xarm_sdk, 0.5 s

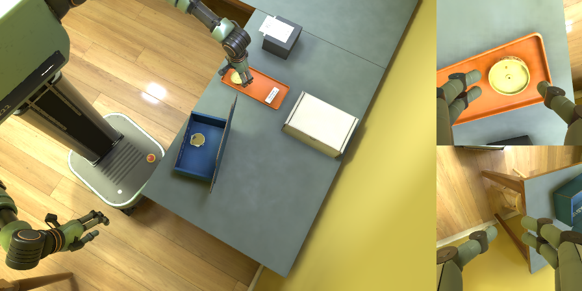R 409 -170 193, 12 42 -90, -6 91 42, 30, tips 0 -24 145, 12 23 147, -12 23 147. L 365 544 41, 3 10 -99, -97 24 0, 70, tips 0 44 145, 12 -43 147, -12 -43 147. Base. Camera 708 29 1198, -18 21 -96, 76 65 -1
right.set_servo_cartesian([409.3, -169.7, 193.2, 155.1, 7.9, 180.0])
right.set_gripper_position(203)
right.move_thumb(0.0, -24.0, 145.3)
right.move_index(11.5, 22.9, 146.7)
right.move_middle(-11.5, 23.4, 146.7)
left.set_servo_cartesian([364.7, 543.5, 40.8, -179.9, 5.8, -103.6])
left.set_gripper_position(473)
left.move_thumb(0.0, 44.3, 145.4)
left.move_index(11.5, -42.6, 146.9)
left.move_middle(-11.5, -43.4, 146.6)
base.move(0.0, 0.0, 0.0)

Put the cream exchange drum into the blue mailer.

right.set_servo_cartesian([409.3, -169.5, 193.2, 155.0, 7.9, 180.0])
right.set_gripper_position(200)
right.move_thumb(0.0, -24.2, 145.0)
right.move_index(11.5, 22.8, 146.8)
left.set_servo_cartesian([364.5, 542.7, 23.5, -179.9, 6.0, -103.7])
left.set_gripper_position(478)
left.move_thumb(0.0, 44.1, 145.4)
left.move_index(11.5, -42.6, 147.0)
left.move_middle(-11.5, -43.8, 146.6)
base.move(0.0, -0.1, 0.0)
